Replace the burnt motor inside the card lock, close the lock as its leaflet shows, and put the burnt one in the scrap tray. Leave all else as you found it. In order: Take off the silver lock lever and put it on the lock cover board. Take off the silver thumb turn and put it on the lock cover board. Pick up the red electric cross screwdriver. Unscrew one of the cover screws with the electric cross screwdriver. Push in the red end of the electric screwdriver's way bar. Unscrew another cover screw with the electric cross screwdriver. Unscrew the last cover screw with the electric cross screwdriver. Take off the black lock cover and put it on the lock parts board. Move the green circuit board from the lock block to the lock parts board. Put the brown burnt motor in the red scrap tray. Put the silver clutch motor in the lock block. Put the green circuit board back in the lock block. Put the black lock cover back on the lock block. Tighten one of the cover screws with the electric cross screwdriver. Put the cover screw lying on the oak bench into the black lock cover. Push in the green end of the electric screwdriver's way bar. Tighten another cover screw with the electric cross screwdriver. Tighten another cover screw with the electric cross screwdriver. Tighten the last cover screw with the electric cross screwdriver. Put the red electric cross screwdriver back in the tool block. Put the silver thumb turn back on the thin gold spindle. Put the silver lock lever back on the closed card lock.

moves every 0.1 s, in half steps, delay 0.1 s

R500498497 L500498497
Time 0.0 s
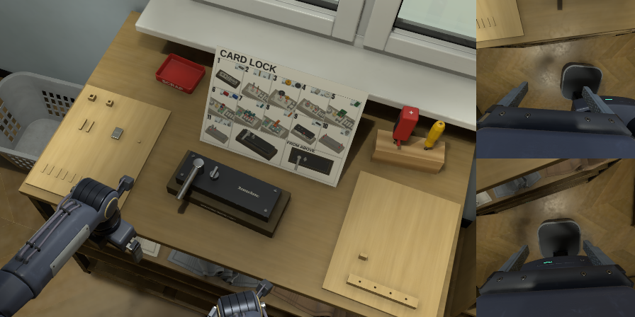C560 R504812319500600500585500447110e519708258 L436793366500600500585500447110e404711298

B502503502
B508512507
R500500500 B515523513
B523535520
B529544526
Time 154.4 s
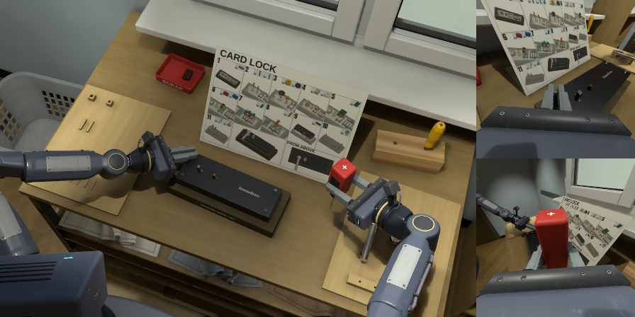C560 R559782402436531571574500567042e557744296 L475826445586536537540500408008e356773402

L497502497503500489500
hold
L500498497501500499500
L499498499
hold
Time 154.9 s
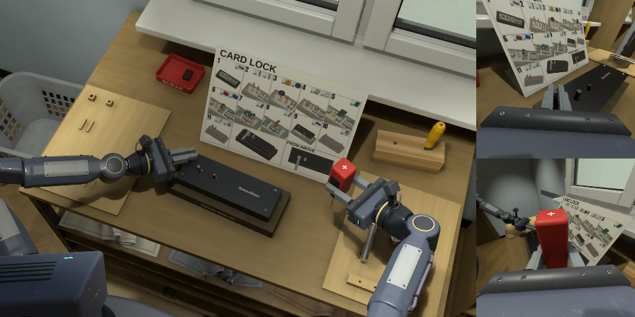C560 R559782402436531571574500567042e557744296 L475827445588530538539500408008e352782402

hold
L497502500
L497504500
L497504500
L499504499
hold
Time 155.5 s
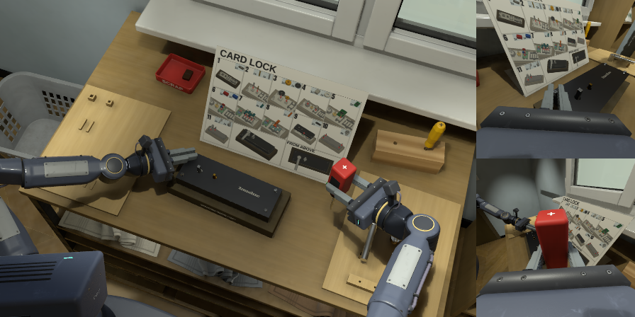C560 R559782402436531571574500567042e557744296 L475827445588530537539500408008e352783403

hold
hold
hold
L499500499
hold
hold
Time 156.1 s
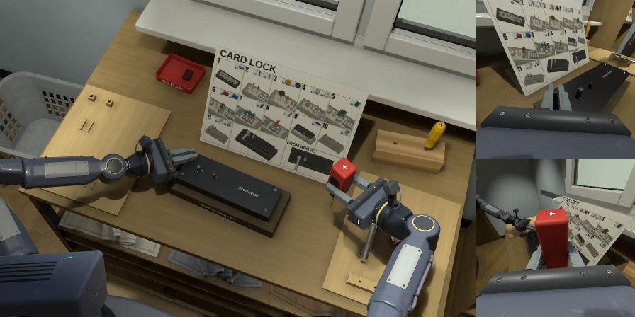C560 R559782402436531571574500567042e557744296 L475828445588530538539500408008e352784403

L499502499
hold
hold
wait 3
L499504499
hold
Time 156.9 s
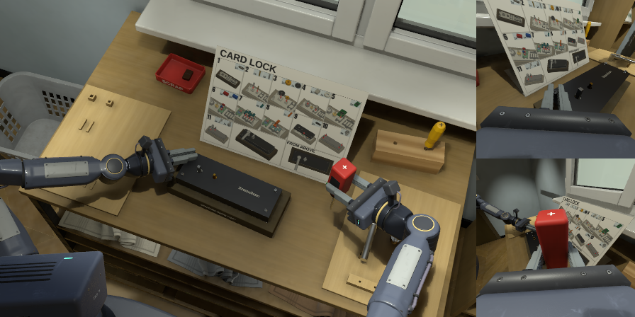C560 R559782402436531571574500567042e557744296 L475828445588529538539500408008e352784403

hold
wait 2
L499502499499500501515
L499500499499500501512
hold
hold
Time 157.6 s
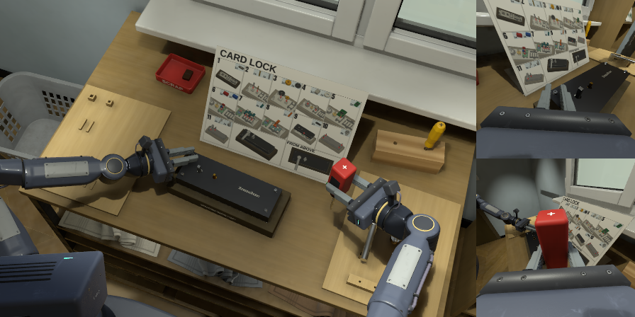C560 R559782402436531571574500567042e557744296 L475828445588530537539499408023e352784403

hold
hold
hold
R492494506
R480490517500502500500 L499496499
R461482537500506500500 L499488499
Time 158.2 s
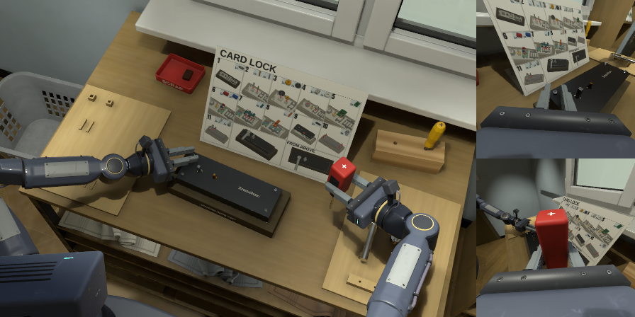C560 R559781403436531571574500567042e557744296 L475828445588530537539500408020e352784403

R444476557500510500500 L499474499
R431470570503512500500 L499448499
R424468580503512500500 L500422500500500500540
R424468580500512500500 L510406501501500501540
R423466581500512500500 L520396505500500503540
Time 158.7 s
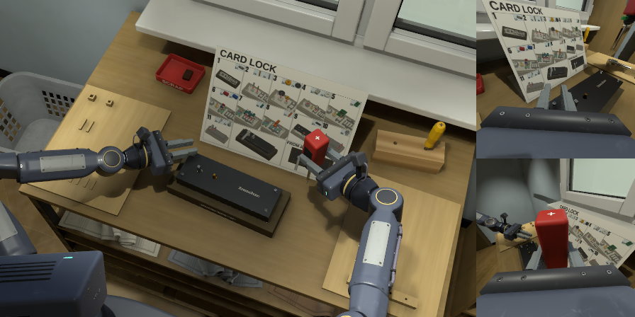C560 R543776420443531576580499560042e553740301 L475816445588530538540500408020e353774400

R420466581500514500500 L527392510499500504540
R423468578500514500500 L531396511497500506540
R420466581500514500500 L534394511499500507529
R423466581503514500500 L534394511499498507500
R424466580503514500500 L531396511497498506500
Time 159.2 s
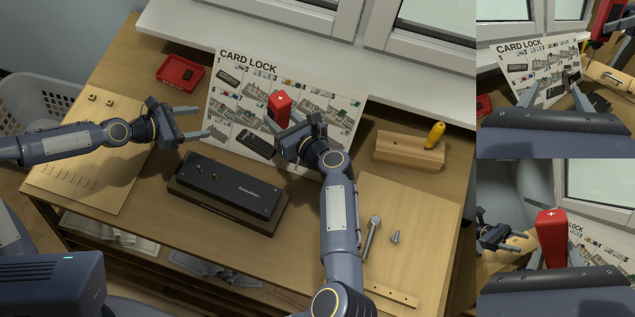C560 R523768441452531582586500551042e548737314 L483790448586535537540500408068e364748392

R426466578501514499500 L533396512497498506500
R430468574500512500500 L528404511497498506500e559446460
R438472563500510500500 L524418507499500504500
R458478543501508501500 L516444504499500504500
R476484524 L509468503
